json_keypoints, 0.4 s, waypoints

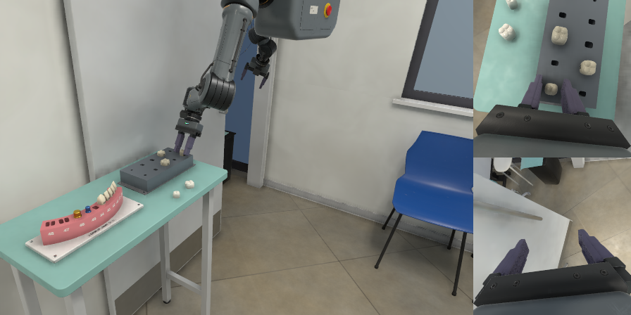R 360 -243 253, 51 -19 -84, -77 -54 -35, 94. L 248 324 71, -10 51 -86, 98 19 0, 37. Base. Camera -683 1121 618, 57 -70 -42, -76 -65 6
{"right": {"points": [298.4, -220.3, 353.8, 403.8, -212.8, 273.3, 316.1, -273.8, 233.5]}, "left": {"points": [260.0, 263.4, 173.3, 276.0, 329.8, 70.5, 219.9, 319.1, 70.8]}, "base": [0.0, 0.0, 0.000]}

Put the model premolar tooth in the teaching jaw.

{"right": {"points": [298.5, -220.3, 353.9, 403.9, -212.8, 273.3, 316.2, -273.9, 233.5]}, "left": {"points": [259.6, 262.6, 172.3, 257.5, 325.5, 69.6, 237.6, 321.7, 69.7]}, "base": [0.0, 0.1, 0.000]}
